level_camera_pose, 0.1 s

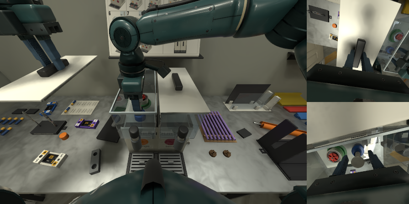R -51 245 263, 1 100 0, 0 0 -100, 60. L -277 110 281, 1 100 0, 100 -1 0, 21. Base. Head 0 41. Camera 531, 0 66 75, 100 0 0
R487561316501600500500500400060 L431528320501600500600499500021 B500500500 E500500

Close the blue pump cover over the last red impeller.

R487569316501600500500500400060 L431527320501600500600499500000
